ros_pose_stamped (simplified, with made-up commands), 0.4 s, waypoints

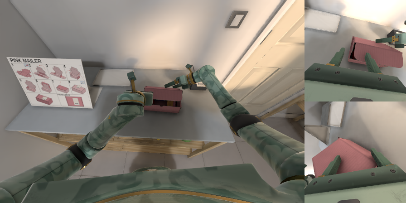R 596 -161 877, 24 73 -64, 43 -68 -60, 92. L 467 15 978, 77 -14 -63, -18 -98 0, 62. Base. Camera 142 -6 1356, 58 -4 -81, -8 -100 0
right_pose: {position: {x: 0.5963, y: -0.1614, z: 0.8767}, orientation: {x: -0.893, y: -0.156, z: -0.201, w: 0.371}}
right_gripper: {position: 0.0919}
left_pose: {position: {x: 0.4665, y: 0.0147, z: 0.9783}, orientation: {x: 0.898, y: -0.081, z: 0.430, w: 0.041}}
left_gripper: {position: 0.0622}
base: {forward: 0.0000, left: 0.0000, turn_left: 0.000}

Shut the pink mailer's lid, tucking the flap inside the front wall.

right_pose: {position: {x: 0.5963, y: -0.1603, z: 0.8774}, orientation: {x: -0.892, y: -0.158, z: -0.205, w: 0.371}}
left_pose: {position: {x: 0.4622, y: -0.0770, z: 0.9746}, orientation: {x: 0.901, y: -0.080, z: 0.424, w: 0.040}}
left_gripper: {position: 0.0962}
base: {forward: -0.0003, left: -0.0001, turn_left: 0.000}
